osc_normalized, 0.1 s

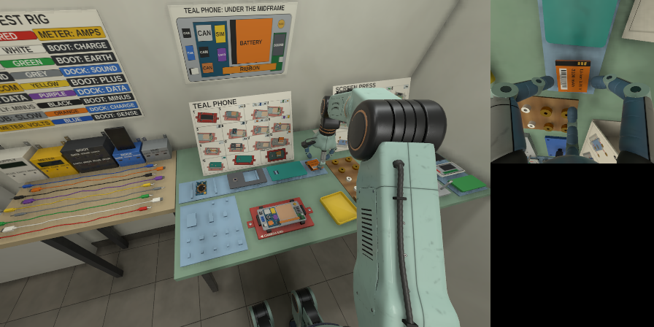R 529 -259 841, -3 -7 -100, 90 -43 0, 63, tips 0 -39 142, 34 20 141, -34 20 142. Base. Head -14 46. Camera 62 190 1396, 68 -17 -72, -25 -97 0

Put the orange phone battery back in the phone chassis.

[0.000, 0.001, -0.037, 0.000, 0.000, 0.000, 0.11, 0.000, 0.000, 0.000, 0.000, 0.000, 0.000, 0.000, 0.000, 0.000, 0.000, 0.000, 0.000, 0.000, 0.000]
